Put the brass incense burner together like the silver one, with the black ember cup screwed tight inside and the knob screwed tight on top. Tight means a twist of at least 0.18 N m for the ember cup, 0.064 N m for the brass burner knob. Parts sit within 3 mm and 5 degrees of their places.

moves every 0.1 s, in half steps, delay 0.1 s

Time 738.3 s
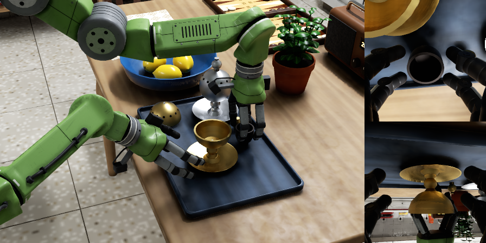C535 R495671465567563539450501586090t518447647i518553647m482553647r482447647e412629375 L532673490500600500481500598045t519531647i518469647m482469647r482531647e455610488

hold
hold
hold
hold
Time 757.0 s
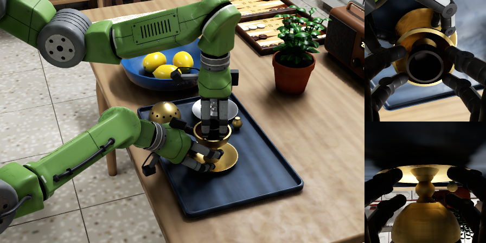C535 R509677474569558543448499585050t519467646i518533647m482532647r482467647e418631386 L512660476500600500490500600042t519529646i518471646m482471646r482530646e437611483

L500500500500382500500
L500500500500382500500
Rt500501501 L499498502498384499500
Ri500505501 L499500502498384499500
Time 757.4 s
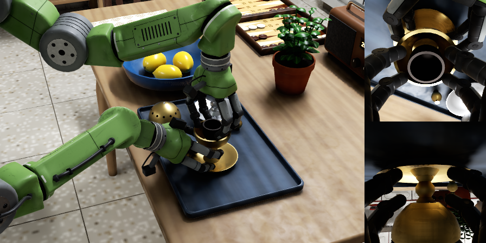C535 R509677474569558543448499585050t519467646i518533647m482532647r482467647e418631386 L512660476500600500420500560042t519529646i518471646m482471646r482530646e438613483

L499500502500382500500
Rt501500500i500505500 L500500500500390500500
L498498499500430500500
L498500501500470500500
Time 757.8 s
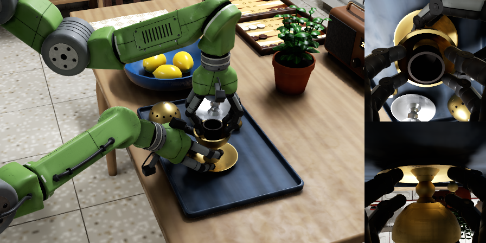C535 R509677474570558543448499586050t518468647i518534646m482532647r482467647e418631386 L512660476500600500401500487042t519529646i518471646m482471646r482530646e438616483

hold
Ri500504501
Rt501499500 Lt499498500i500502500m500502500r500498500
L500500500500502500500t499492500i500508500m500508500r500492500
Lt500498500i500503500m500503500r500497500
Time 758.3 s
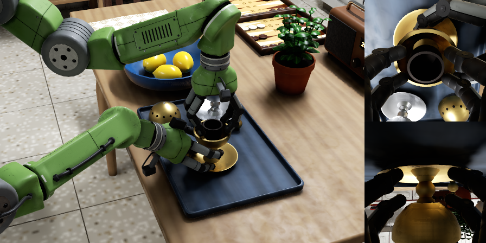C535 R509677474570558543448500585050t518467647i518534646m482532647r482467647e418631387 L512660476500600500402500481040t518528646i518471646m482471646r482529646e438616483

Ri500504501 L498498499500504500500t500490497i500515496m500515496r500485496
Lt500501500i500503500m500503500r500497500
L498500499500504500500i500503501m500503501r500497501
L500500500500508500500t500495499i500507498m500508498r500492498
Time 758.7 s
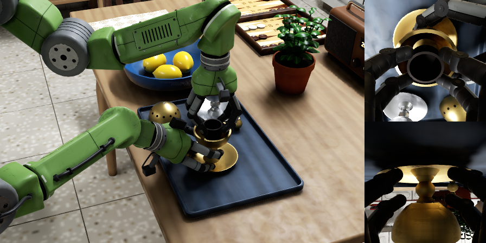C535 R509677474570558543448499585050t518467647i518533646m482532647r482467647e418631387 L512660476500600500401500483028t518523646i518479646m482478646r482522646e438616483

Rt501499500 L500500500500522500500t500485495i500521492m500521492r500479492
Ri500503502 L500500500500542500500t500482493i500524489m500525489r500475489
L500500500500574500500t500486495i500520492m500521491r500479491
L498498501500602500500t500488496i500518493m500519492r500480492
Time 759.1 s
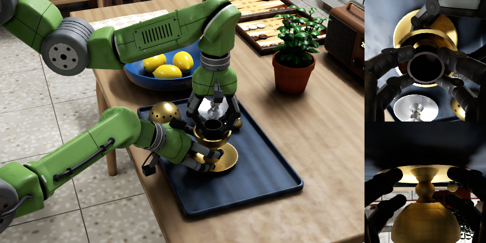C535 R509677474569558543448499585050t518467646i518533647m482532647r482467647e418631387 L512660476500600500400500504022t519520645i518482645m482481645r482520645e438616483

L498498501500616500500i500519493m500520492r500479492
Ri500504501 L500498500500618500500t499486495i500522491m500522491r500477491
L499498502500618500500i500523490m500524490r500475490
L499498502500618500500m500523490
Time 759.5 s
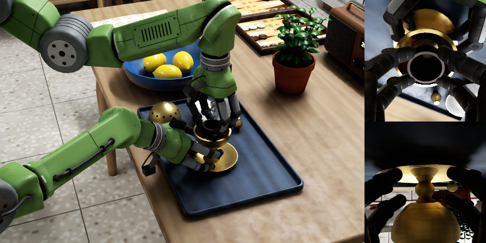C535 R509677474569558543448499585050t518467646i518533647m482532647r482467647e418631386 L512660476500600500434500575022t519520645i518482645m482481645r482520645e438614483

Re500502500 L499498502500618500500i500521491m500522491r500478491e496480501
L499498502500618500500
L499498502500618500500t499488496i500520492m500520492r500479492
L499498502500618500500
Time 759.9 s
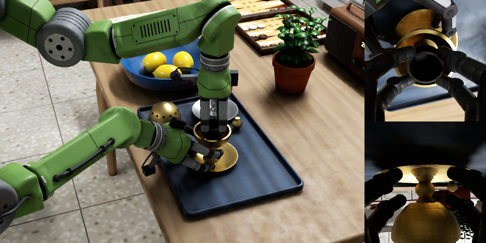C535 R509677474569558543448499585050t518467646i518533647m482532647r482467647e418631386 L512660476500600500511500599022t519520645i518481645m482481645r482520645e437611483

L500498500500618500500i500519493r500480492
L500498500500618500500t499489496i500518493m500519493r500481493
Rt501500501 L499498502500618500500
L500498500500618500500t499490496i500517493m500518493r500482493
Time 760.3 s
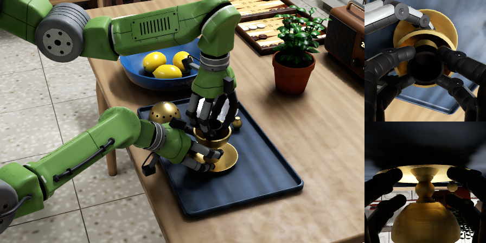C535 R509677474569558543448499585050t519467646i518533647m482532647r482467647e418631386 L512660476500600500581500559022t519520645i518481645m482481645r482520646e437608483

L502498501500618500500
Ri500504500 L502498501500618500500
L500498500500618500500
L500498500500618500500
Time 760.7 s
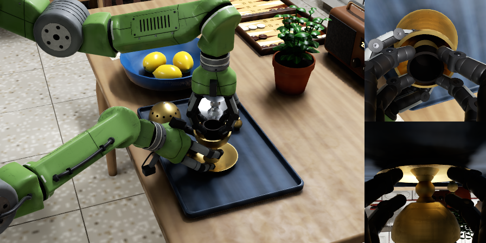C535 R509677474570558543448500585050t519467647i518533647m482532647r482467647e418631387 L512660476500600500598500480022t519520645i518481645m482481646r482520646e436605483

Rt501499500 L500498500500618500500m501518493r501482493
L500500500500618500500i501518493m501518493r501482493
Ri500503501 L500500500500618500500
Re499500498 L500498500500618500500e498478501
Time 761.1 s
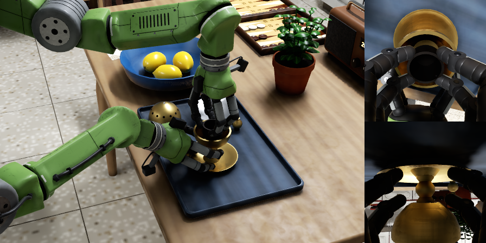C535 R509677474570558542448500586050t519467647i518533646m482532647r482467647e418631387 L512660476500600500551500414022t519520645i518481645m482481646r482520646e436602483

L500498500500618500500
L500498500498618499500
L500498500500618500500
Ri500503501 L500498500500612500500
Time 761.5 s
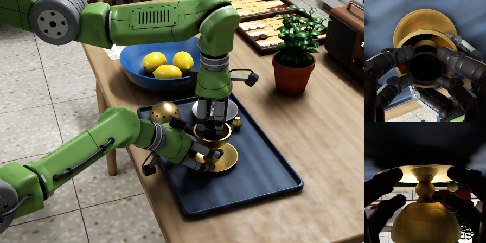C535 R509677474570558543448500585050t519467647i518533647m482532647r482467647e418631387 L512660476500600500471500404023t519520645i518481645m482481646r482520646e436598483

L500498500500572500500
L500498500500530500500
hold
Rt500499500
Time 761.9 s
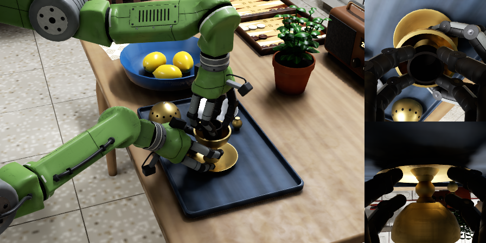C535 R509677474570558543448500585050t519467647i518533647m482532647r482467647e418631386 L512660476500600500434500425023t519520645i518481645m482481646r482520646e436596483

hold
hold
Ri500503501
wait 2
Rt501499500 L501498498500498500500t500495498i501509497m501510497r501490497
Lt500499500i500501500m500501500r500499500
L500498500500496500500t500501500i500499500m500499500r500501500
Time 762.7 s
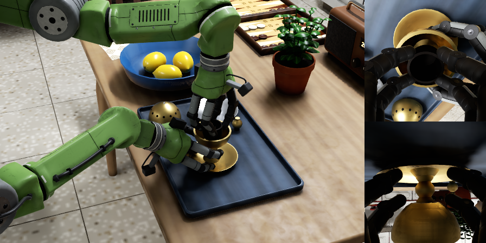C535 R509677474570558543448499585050t518467646i518533647m482532647r482467647e418631386 L512660476500600500434500425023t519520645i518481645m482481646r482520646e436596483

L498498499500490500500t500501500i500498500m500499500r500501500
L500498500500472500500t500502500i500498500m500498500r500502500
L500500500500450500500t500502500i500498500m500498500r500502500
L500500500500420500500t500506500i500493500m500493500r500507500
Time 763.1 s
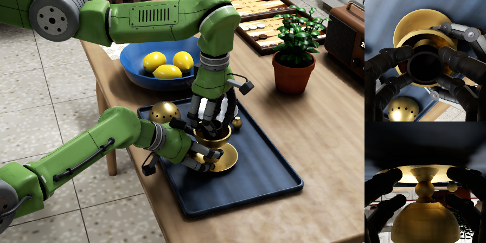C535 R509677474569558543448499585050t518467646i518533647m482532647r482467647e418631386 L512660476500600500441500419028t519522646i518479646m482478646r482522646e436597483

Rt501500501 L498500499500398500500r500508500
L498500499500386500500i500494500
L498500499500384500500t500502500r500502500
L500500500500382500500t500501501i500498501
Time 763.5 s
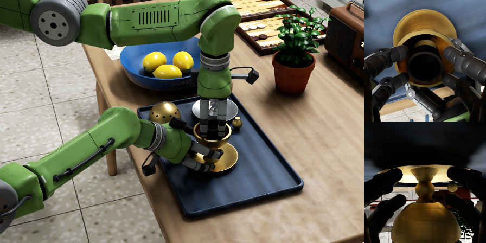C535 R509677474570558543448499585050t518467647i518533647m482532647r482467647e418631386 L512660476500600500503500400039t519528646i518472646m482472646r482530646e436599483

L500500500500382500500
L499500502500384500500
L499500502500384500500
Ri500503500 L498500499500382500500e500510500
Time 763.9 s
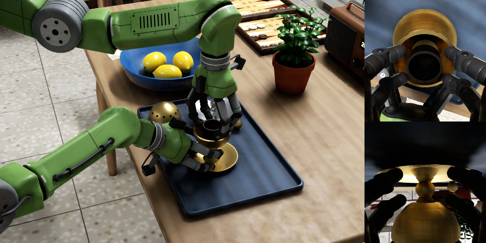C535 R509677474570558543448500585050t518467647i518533647m482532647r482467647e418631386 L512660476500600500575500434043t519529647i518470647m482471646r482530646e436603483

Rt501499500 L500500500500382500500
L500500500500384500500
L500500500500384500500
L498500499500382500500
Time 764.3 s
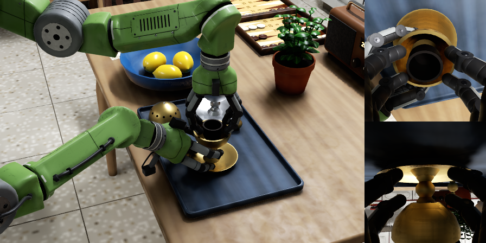C535 R509677474570558542448500586050t518467647i518533646m482532647r482467647e418631387 L512660476500600500599500511043t519529647i518470647m482471646r482530646e436605483

L500500500500382500500
L500500500500384500500
Ri500502501 L500500500500384500500
L500498500500384500500
